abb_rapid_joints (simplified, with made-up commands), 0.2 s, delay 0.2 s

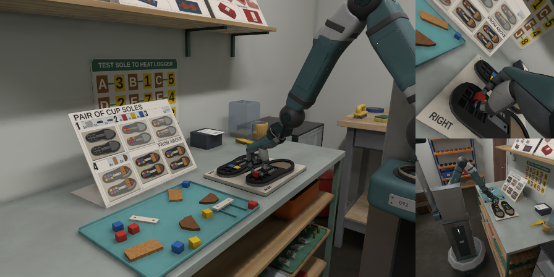R joints 95 24 130 -12 -5, 28 -473 45, -5 0 -100, -3 -100 0, 9, tips 16 30 124, 15 63 125, 6 45 63. Torso joints 630. Base. Camera 889 52 422, -73 -64 -25, -66 75 0
MoveAbsJ [95.4,24.3,130.2,-11.8,-4.8], v10, fine, tool0;
g_MoveTo 9.5;
Set_thumb [15.5,29.5,124.3];
Set_index [15.4,63.2,125.1];
Set_middle [6.3,44.8,63.1];
Set_torso [630.0];
Set_base [0.0,0.0,0.0];

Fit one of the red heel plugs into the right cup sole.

MoveAbsJ [92.2,21.2,129.7,-8.9,-7.1], v150, fine, tool0;
g_MoveTo 15.0;
Set_thumb [15.5,25.2,124.2];
Set_index [15.4,67.7,125.0];
Set_middle [6.3,43.8,68.1];
Set_base [0.2,0.0,0.0];
